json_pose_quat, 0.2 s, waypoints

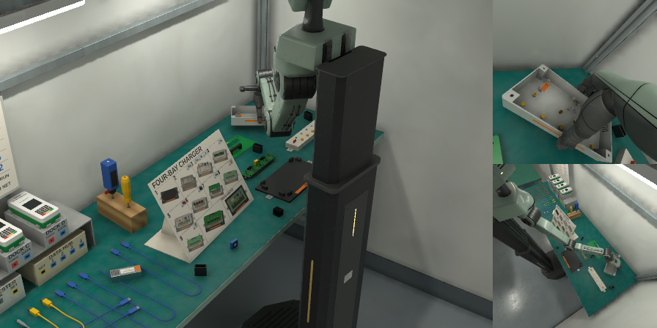R 650 -477 68, 0 -1 -100, 69 -73 1, 105, tips 20 -8 148, 27 116 150, 5 116 150, -17 116 146. Base. Camera -1070 1482 1428, 57 -62 -53, -74 -68 0
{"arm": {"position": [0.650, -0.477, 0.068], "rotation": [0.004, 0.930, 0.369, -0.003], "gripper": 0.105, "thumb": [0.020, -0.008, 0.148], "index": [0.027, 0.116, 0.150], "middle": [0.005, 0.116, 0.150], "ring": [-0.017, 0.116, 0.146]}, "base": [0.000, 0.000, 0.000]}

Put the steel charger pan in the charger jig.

{"arm": {"position": [0.652, -0.390, 0.085], "rotation": [0.000, 0.865, 0.502, -0.001], "gripper": 0.091, "thumb": [0.020, 0.035, 0.151], "index": [0.026, 0.090, 0.150], "middle": [0.005, 0.101, 0.149], "ring": [-0.016, 0.112, 0.146]}, "base": [0.001, 0.000, 0.000]}
